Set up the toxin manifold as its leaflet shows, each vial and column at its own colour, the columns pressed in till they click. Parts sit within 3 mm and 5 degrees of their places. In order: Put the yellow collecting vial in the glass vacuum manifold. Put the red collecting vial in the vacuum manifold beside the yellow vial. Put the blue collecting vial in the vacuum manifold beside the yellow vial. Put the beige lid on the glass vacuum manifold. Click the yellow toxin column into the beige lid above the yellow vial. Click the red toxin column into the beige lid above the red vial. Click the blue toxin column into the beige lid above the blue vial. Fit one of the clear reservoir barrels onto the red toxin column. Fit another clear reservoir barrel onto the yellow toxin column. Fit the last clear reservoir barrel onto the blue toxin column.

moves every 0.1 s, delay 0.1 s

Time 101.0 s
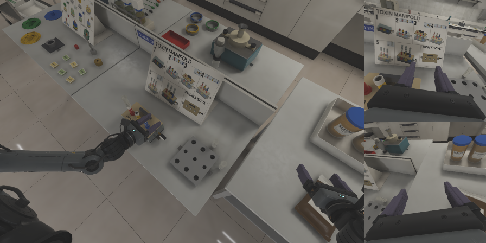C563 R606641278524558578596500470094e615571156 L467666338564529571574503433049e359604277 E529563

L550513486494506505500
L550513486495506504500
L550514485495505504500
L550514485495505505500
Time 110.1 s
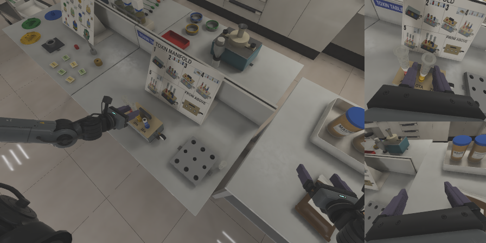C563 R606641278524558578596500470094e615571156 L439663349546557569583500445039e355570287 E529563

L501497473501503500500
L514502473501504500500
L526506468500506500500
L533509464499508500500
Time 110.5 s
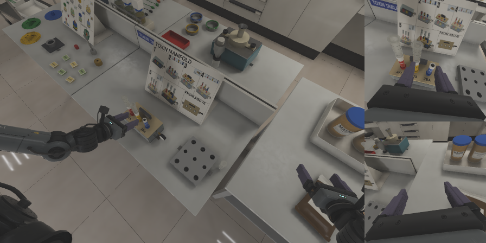C563 R606641278524558578596500470094e615571156 L442662337549556567581500441049e355566287 E529563

L538511464500508500500
L541511466500508500500
L543511468500509500500
L544510472500509500500
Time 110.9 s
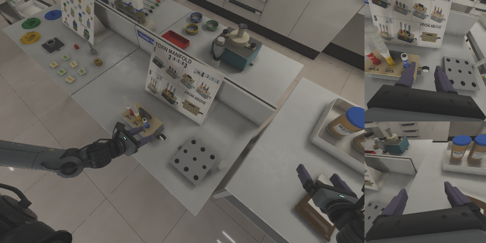C563 R606641278524558578596500470094e615571156 L459667321557557560573500431049e354583283 E529563

L546511474499509500500
L547511476500509500500
L547510477500509500500
L548511477499509501500
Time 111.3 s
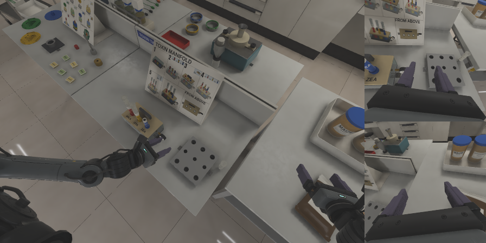C563 R606641278524558578596500470094e615571156 L479671310564557552563500422049e359606276 E529563

L548510479499509500500
L548510480500509500500
L549511482500509500500
L550510484500508500500
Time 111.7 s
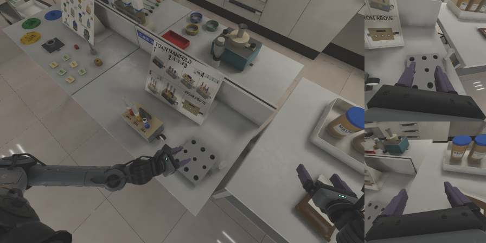C563 R606642278524558578595500470094e615571156 L501676301570557542551501414049e372625273 E529563

L550510487500508500500
L550510489499508500500
L547509492499508500500
L541508493500507500500
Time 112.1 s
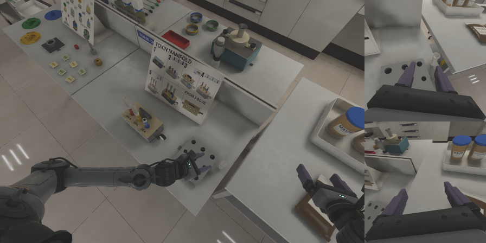C563 R606641278524558578595500470094e615571156 L523681295575557533541500409049e390638273 E529563

L532506496500505500500
L524504497499504500500
L515503498
L509502499500502500500
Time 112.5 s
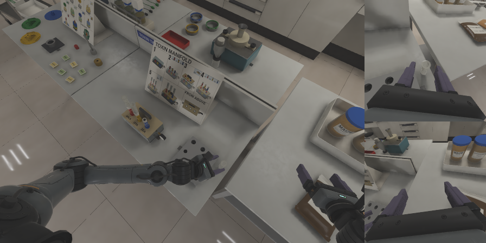C563 R606641278524558578596500470094e615571156 L536683294577557527534500406049e403643275 E529563

L504501500
L502500501
hold
hold
